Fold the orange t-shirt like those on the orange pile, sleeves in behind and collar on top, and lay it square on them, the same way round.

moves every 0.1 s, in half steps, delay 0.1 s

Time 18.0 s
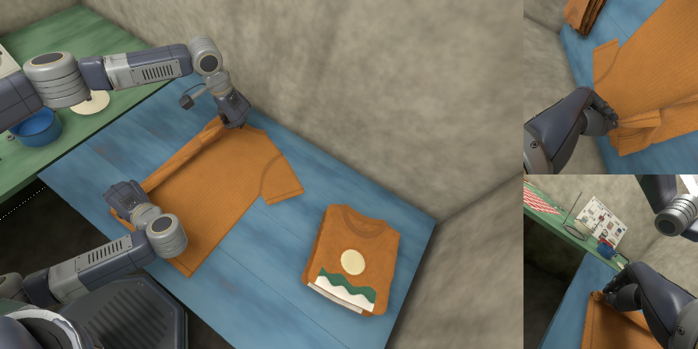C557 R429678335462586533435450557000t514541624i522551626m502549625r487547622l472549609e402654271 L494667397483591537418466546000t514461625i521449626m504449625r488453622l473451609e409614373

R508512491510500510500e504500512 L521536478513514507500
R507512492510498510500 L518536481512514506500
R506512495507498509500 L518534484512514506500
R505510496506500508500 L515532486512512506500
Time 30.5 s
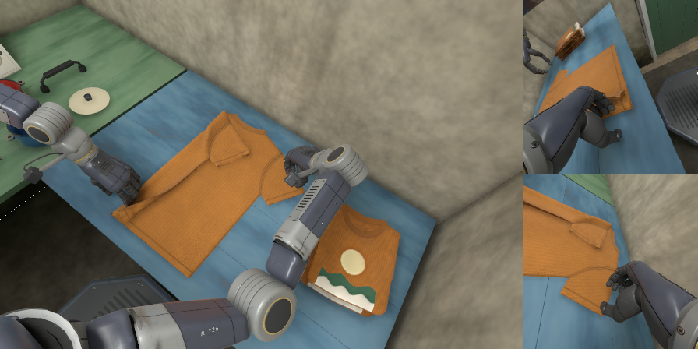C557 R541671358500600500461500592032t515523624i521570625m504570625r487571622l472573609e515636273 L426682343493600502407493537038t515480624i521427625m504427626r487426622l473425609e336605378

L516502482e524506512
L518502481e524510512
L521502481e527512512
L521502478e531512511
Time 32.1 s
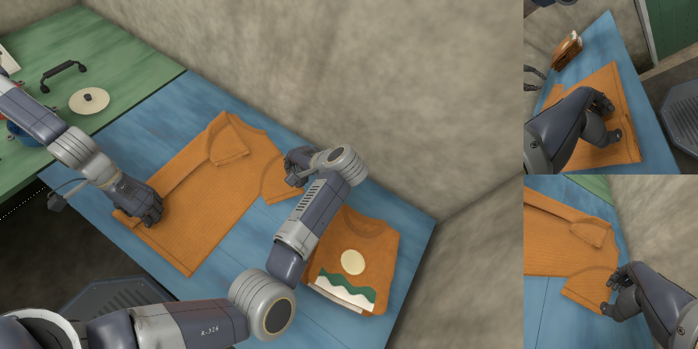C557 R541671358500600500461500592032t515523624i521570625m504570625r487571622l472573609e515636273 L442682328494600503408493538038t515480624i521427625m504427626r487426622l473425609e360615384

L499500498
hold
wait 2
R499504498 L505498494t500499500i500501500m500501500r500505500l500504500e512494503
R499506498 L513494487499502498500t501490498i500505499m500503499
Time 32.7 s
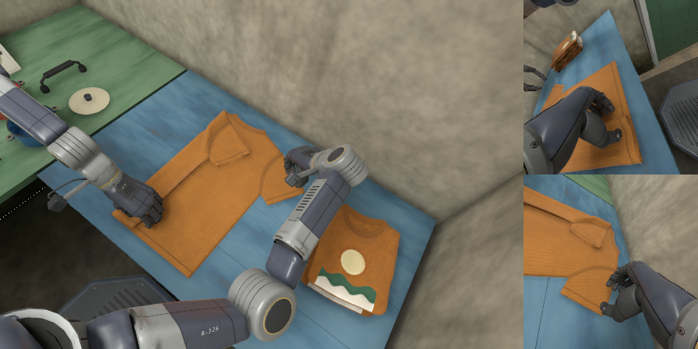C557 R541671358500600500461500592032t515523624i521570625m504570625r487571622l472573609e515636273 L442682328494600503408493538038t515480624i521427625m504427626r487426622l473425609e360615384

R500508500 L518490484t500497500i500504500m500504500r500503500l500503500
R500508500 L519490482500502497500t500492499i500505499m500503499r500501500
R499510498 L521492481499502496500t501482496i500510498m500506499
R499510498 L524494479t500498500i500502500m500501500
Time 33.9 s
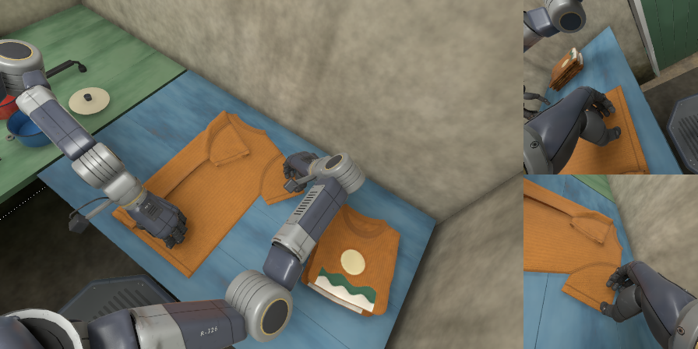C557 R542677358499600500462499592032t515523624i521570625m504570625r487571622l472573609e514639273 L460677314498600501411498545029t515475624i521431625m504431625r487430622l473428609e384618383

R499512498503498500500 L532500473500504497500
R500512500 L531500471499504498500e543496487
R502512499 L529504472499506498500e539502485
R499512498 L528506474500506497500e535506486
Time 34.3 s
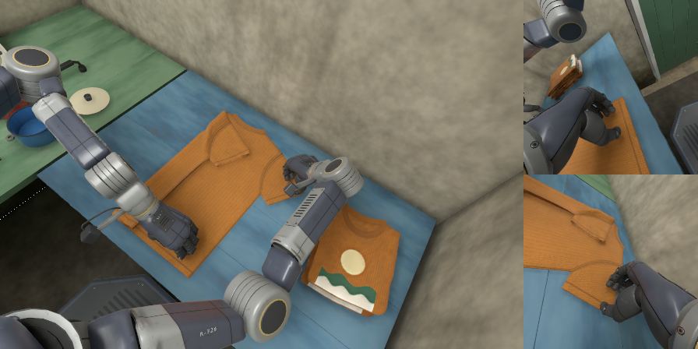C557 R542680359499600501461498592032t515523624i521570625m504570625r487571622l472573609e513640272 L468677308500600500412500548029t515475624i521431625m504431625r487430622l473428609e393619380

R499512498 L526510475499504496500e531510484
R499510498 L526514478
R499508498 L518520484499502498500
R499510498 L511522489499504498500
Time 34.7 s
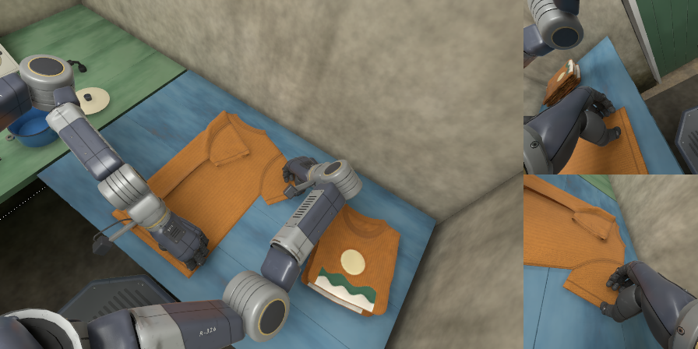C557 R542682358499600501461498592032t515523624i521570625m504570625r487571622l472573609e513640273 L474679303501600499413501550029t515475624i521431625m504431625r487430622l473428609e400621376

R500508500 L505522494
R498506501 L502522496
R497506500 L500518497
R499508498 L499510498
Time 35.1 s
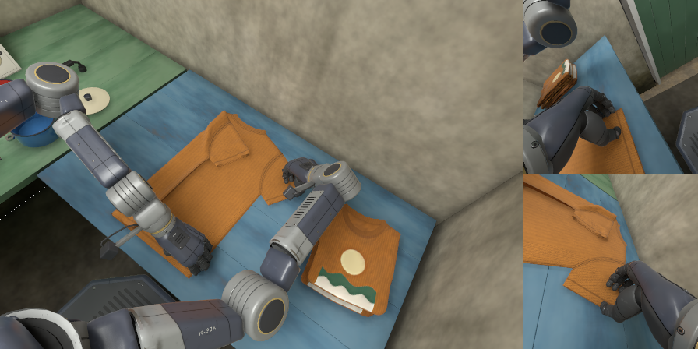C557 R542684359499600501461498592032t515523624i521570625m504570625r487571622l472573609e512641273 L475684301502600499414502551029t515475624i521431625m504431625r487430622l473428609e401624375

R499506498 L499506498
R499504498 L499506498
R499504498
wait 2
Rt500504500i500497500m500496500r500495500l500495500 Lt501494500i500505500m500505500r500506500l500505500
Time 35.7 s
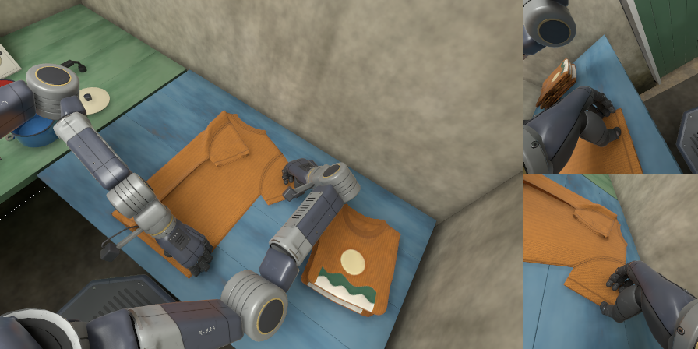C557 R542685359499600502461498592032t515523624i521570625m504570625r487571622l472573609e512641273 L475685301502600499414502551029t514476624i521431625m504431625r487430622l473428609e402625374

hold
R499504498i500496500m500496500r500495500l501495500 Li500505500m500505500r500506500l500505500
Rt500503500i500496500m500495500r500495500l501495500 Lt500495500i500505500m500505500r500506500l500505500
Rt500503500r500495500l500495500 Lt500495500i500505500m500505500r500506500l500505500
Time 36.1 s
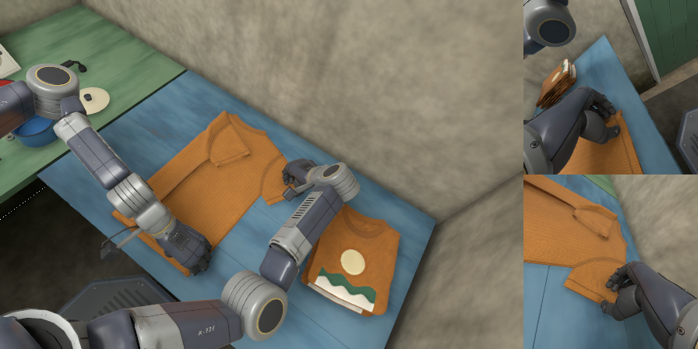C557 R542685359499600502461498592026t515526624i521567625m504566625r487566622l472568609e512641273 L475685301502600499414502551021t515472625i521436625m504436625r487436622l473433609e402625374

Ri500496500m500495500r500495500l500495500 Li500505500m500505500r500506500l500505500
Rt500503500i500496500m500495500r500495500l500495500 Lt501495500i500505500m500506500r500506500l500505500
Rt500503500i500496500m500495500r500495500l500495500 Lt501494500i500505500m500505500r500506500l500505500
Rt500504500i500496500m500495500r500495500l500495500 Li500506500m500506500r500506500l500505500
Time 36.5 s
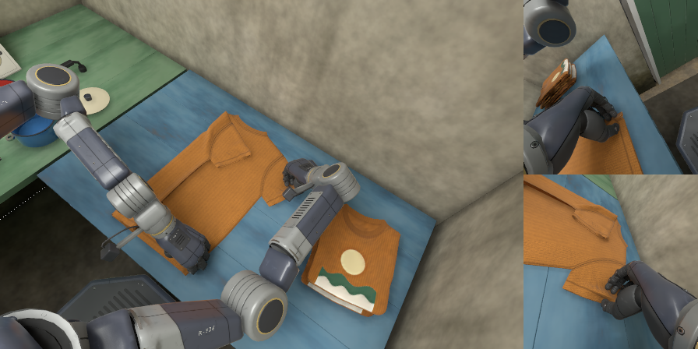C557 R542685359499600502461498592017t515529624i521562625m504560625r487560622l472561609e512641273 L475685301502600499414502551009t515467625i521443626m504443626r487444622l473440609e402625374

Rt500504500i500496500m500495500r500495500l500495500 Lt500494500i500506500m500506500r500506499l500505500
Rt500504500i500496500m500495500r500495500l500495500 Lt500493500i500506500m500506500r500506499l500505500
Rt500504500i500496500m500495500r500495500l500495500 Lt500493499i500507498m500506499l500505500
Rt500504500i500496500m500495500r500494500l500495500 Lt501489497i500507498m500504499l500506500
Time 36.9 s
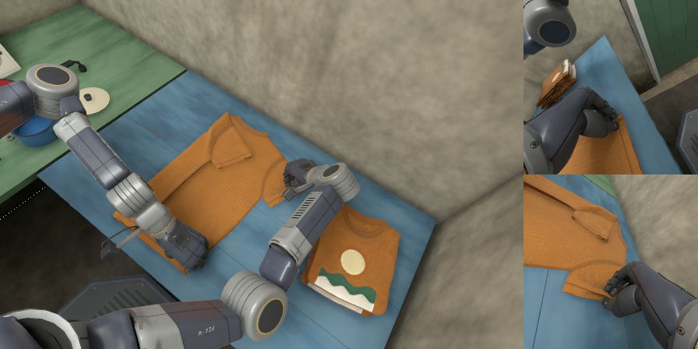C557 R542685359499600502461498592008t515533624i521557625m504555625r487553622l472555609e512641273 L475685301502600499414502551001t514464626i521448626m504449626r487452621l472446609e402625374

Rt500504500i500496500m500495500r500494500l500495500 Lt503475490i499513495m501507496
Rt500505500i500495500m500495500 Lt505463482i498519491m501510494
Rt500506500i500495500m500495500 Lt505460480i497521490m501511494
Rt500506500i500494499
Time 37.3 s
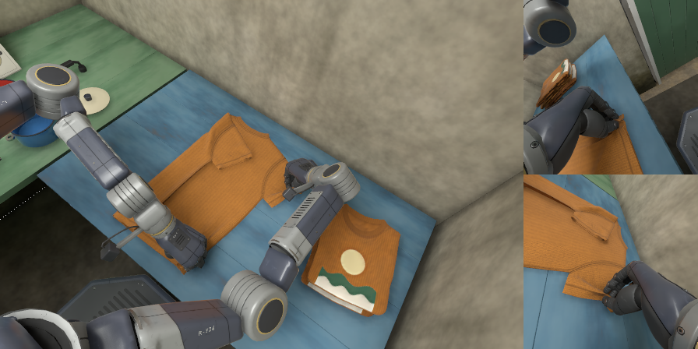C557 R542685359499600502461498592001t515536625i521553626m504550626r487547622l472550609e512641273 L475685301502600499414502551000t515462625i521449626m504451625r487453621l472451609e402625374

Ri500494498m500499499
Rt501517495i499491497m500494497 L498506501
Rt503530487i498485494m500490495 Lt505461480i497522489
Rt504539480i497479490m501487493
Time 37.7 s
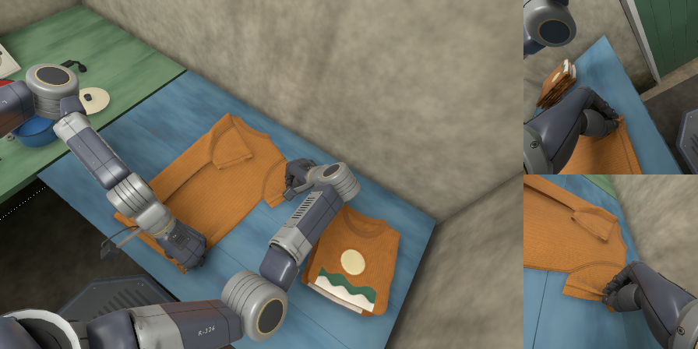C557 R542685359499600502461498592000t515537626i522551626m504550626r487547622l472549609e512641273 L475685301502600499414502551000t515462625i521449626m503452625r487453621l472451609e401625374

hold
Rt504538480i496479490 L497506500
R497506502m502489494 L496506501
R496506505 L494506502
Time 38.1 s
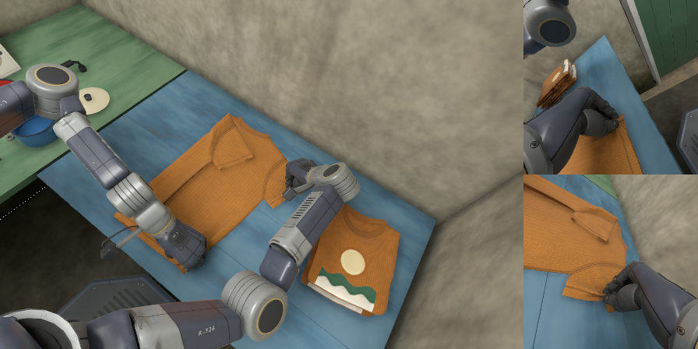C557 R542685359499600502461498592000t516539625i522550626m503548626r487547622l472549609e512641273 L475685301502600499414502551000t516461625i522448626m503452625r487453621l472451609e401625374

R496506505 L492506503
R495506506 L492506503
R495506506 L492506503
R495506506 L491506505
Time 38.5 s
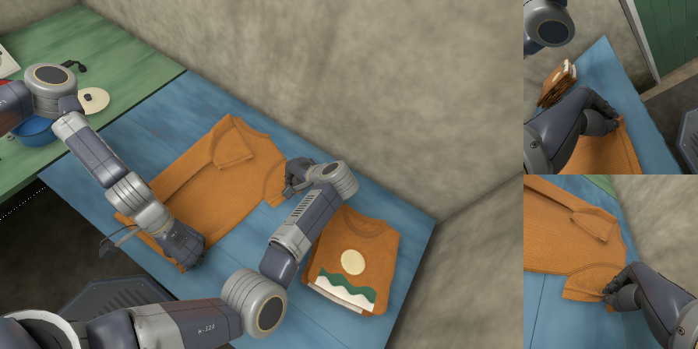C557 R541685360499600502461498592000t516539625i522550626m503548626r487547622l472549609e512640274 L475685302502600499414503552000t516461625i522448626m503452625r487453621l472451609e400625375

R495506506 L491506505
R495506506 L492506503
R495506506 L492506503
R495506506 L491506505
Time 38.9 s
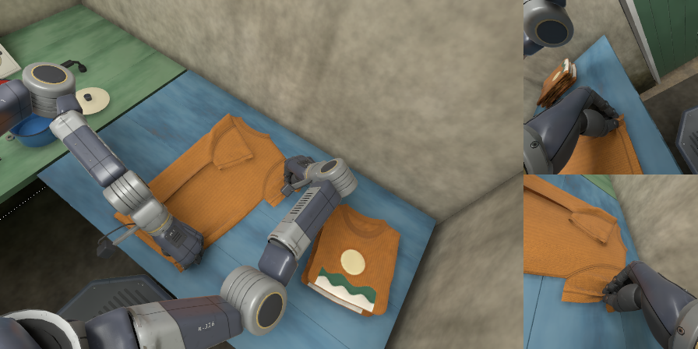C557 R541685361499600502461498592000t516539625i522550626m503548626r487547622l472549609e512640275 L474685302502600499414503551000t516461625i522448626m503452625r487453621l472451609e399625375

R495506506 L490506503
R496506505
hold
hold
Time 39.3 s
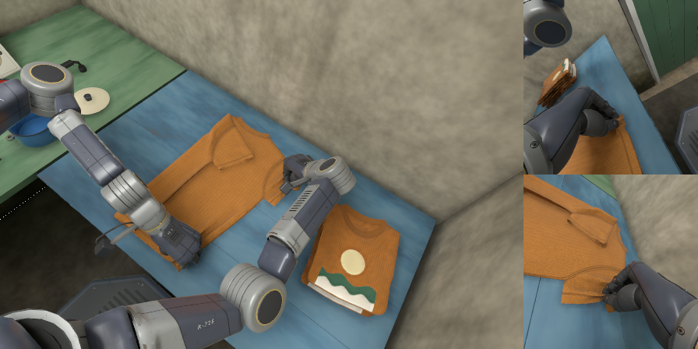C557 R540685362499600502461498592000t516539625i522550626m503548626r487547622l472549609e511640276 L472685303502600499414503552000t516461625i522448626m503452625r487453621l472451609e398625376

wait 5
R497492502 L494500502500498500500
R494478505500498500500 L494494502499498498500e494494505
R489466506499498498500 L494488502e493488508
R486462505499496498500 L494484502498500497500
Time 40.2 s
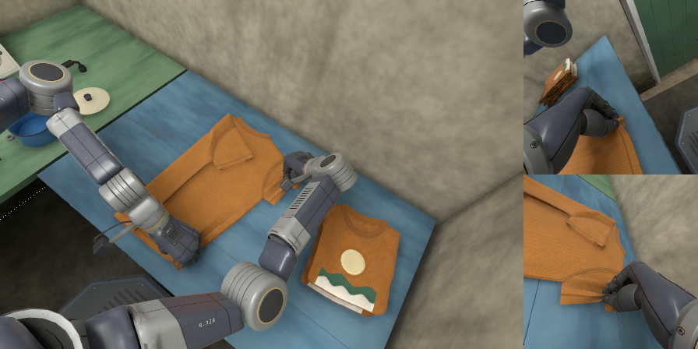C557 R540682363499600501460499592000t515539625i523550626m503548626r487547622l472549609e512639276 L472684303503600498414503551000t516461625i522448626m503452625r487453621l472451609e397624376

R486458508499496498500 L494484502498500494500
R481456512497494500500 L492488503498500494500
R475456517497494500500 L490490503496500495500
R472456519496494498500 L489490506495500494500
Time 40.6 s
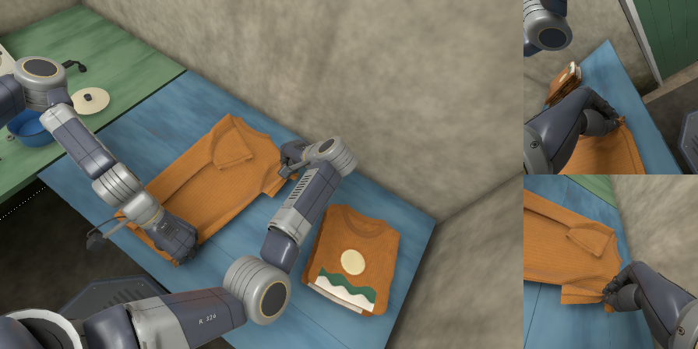C557 R537674365500600500457500590000t515539625i523550626m503548626r487547622l472549609e513636278 L471681304506600497414507551000t516461625i522448626m503452625r487453621l472451609e394623378

R466460521496492498500 L488492504495500491500
R463464524497492500500 L489494506495500491500
R462470527497494500500e494476522 L489496506495502494500
R462474527498494497500e496476524 L489498506495502494500
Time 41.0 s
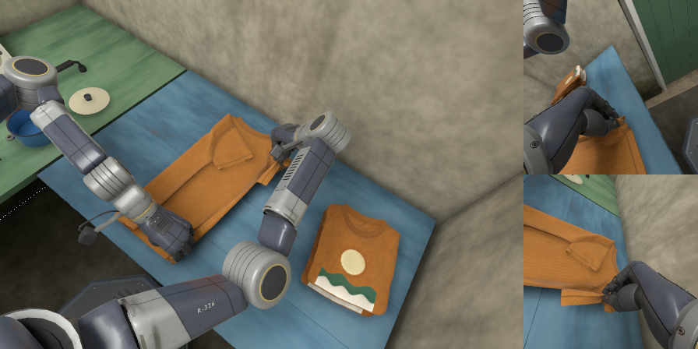C557 R529663371501600497452503588000t515539625i523550626m503548626r487547622l472549609e512631283 L469678305513599493415514551000t516461625i522448626m503452625r487453621l472451609e388625380

R462478527498494497500 L489498506497502492500
R461482525497494500500 L489498506497500492500
R461486525 L489500506495500494500
R463490524499496498500 L491500505496502495500
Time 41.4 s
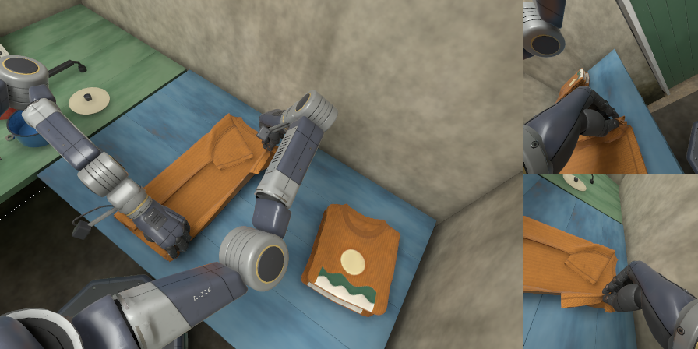C557 R522659376503600495449506586000t515539625i523550626m503548626r487547622l472549609e510626289 L467677307517598490416520551000t516461625i522448626m503452625r487453621l472451609e382626381

R469494522499496498500 L491500505498502497500
R475496517499496498500 L492502503499500496500
R485498509
R494500502 L499502498499500498500
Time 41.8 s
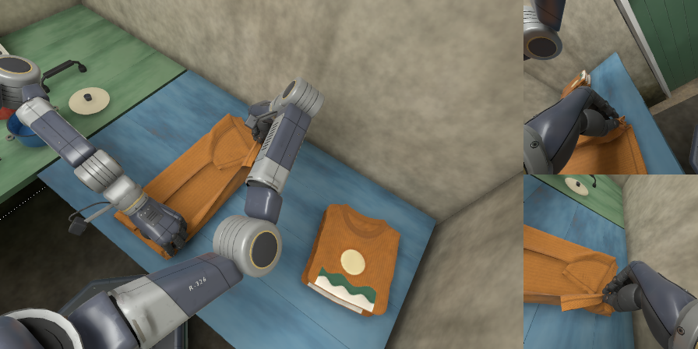C557 R515657381504600494446507584000t515539625i523550626m503548626r487547622l472549609e507624294 L466677308521597488417524551000t516461625i522448626m503452625r487453621l472451609e378627381

hold
hold
hold
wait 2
R491502505499496496500 L497502500499500498500
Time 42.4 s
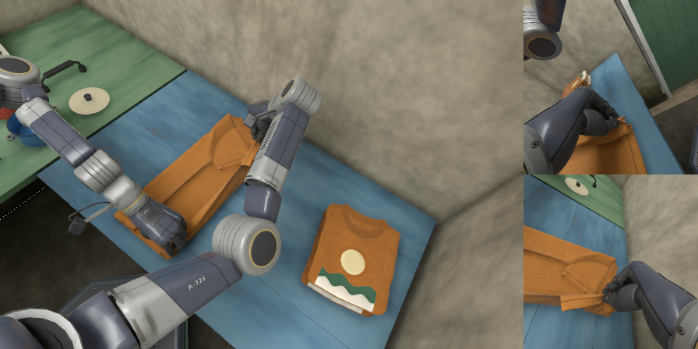C557 R515657381504600494446507584000t515539625i523550626m503548626r487547622l472549609e507624294 L466677308521597487417525551000t516460625i522448626m503452625r487453621l472451609e377627381

R482504509498494491500 L494502502496502495500
R474504515499492488500 L492502503495502491500
R472506516499490486500 L492502503494500489500
R471510518498490484500 L491504502494500489500
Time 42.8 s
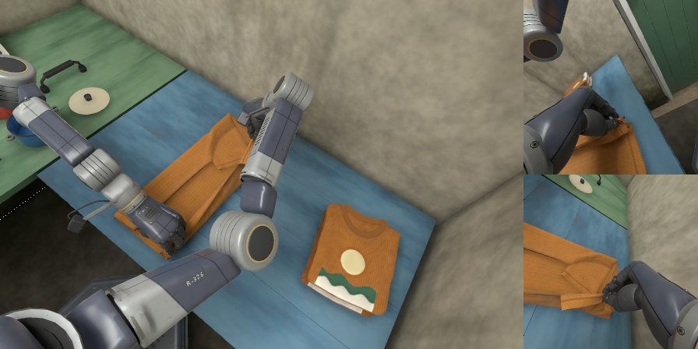C557 R512658383509599493443511582000t515539625i523550626m503548626r487547622l472549609e506623296 L465677308524596485419528551000t516460625i522448626m503452625r487453621l472451609e374627381

R469512519496490482500 L491504505493502488500
R468514520495488481500 L491506505491502489500
R466514521497486480500 L491506505491502489500
R466518521498486481500 L492506503492502486500
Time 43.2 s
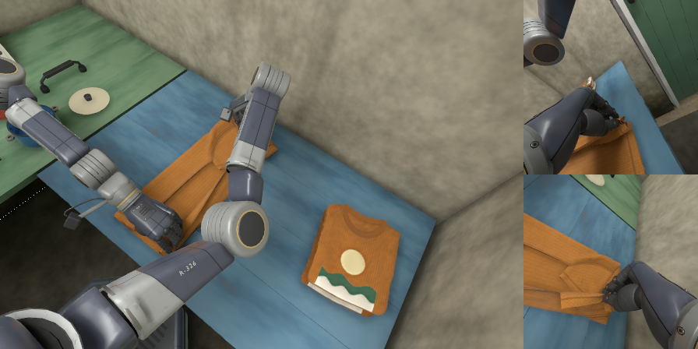C557 R506660388523597492439521576000t515539625i523550626m503548626r487547622l472549609e501622301 L464678309532592479422538550000t516460625i522448626m503452625r487453621l472451609e368628381

R468522520498486481500 L492506503492500486500
R466528519498484481500 L491508505492500486500
R466532519498484481500 L491508505492502486500
R469532516496484482500 L492508503491502489500
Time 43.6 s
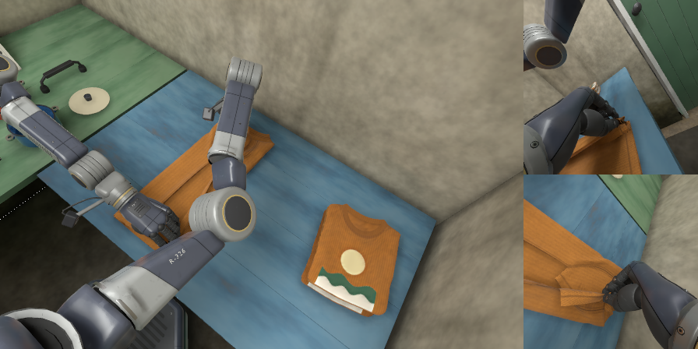C557 R499665393538592493434532568000t515539625i523550626m503548626r487547622l472549609e496622306 L462679310541587474427549547000t516460625i523447626m503452625r487453621l472451609e364624382

R475532514496486482500e475494517 L494510502491500489500
R479530512496486482500 L493510501493500488500
R482528509498486484500 L493510501493502488500
R482528506498486484500 L494510502493502491500
